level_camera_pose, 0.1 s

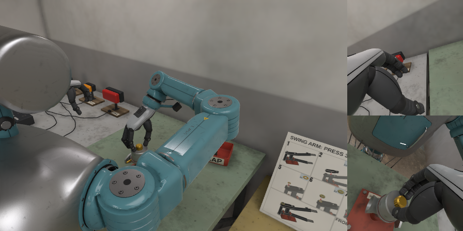R -113 485 696, -1 100 0, -82 0 -57, 29, tips 15 25 124, 21 69 125, 4 69 126. L -347 418 871, 29 95 14, -17 19 -97, 70, tips 16 -4 124, 22 -89 125, 4 -89 125. Base. Camera 1460, 0 47 88, 100 -1 0
R472621424499600500418500443029t500500500i500500500m500500500 L413604468529595514483519403070t500500500i500500500m500500500 B500500500

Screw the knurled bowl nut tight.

R472621424501600500453500412029t499500500i500499500 L413604468530595514483519403070t500501500
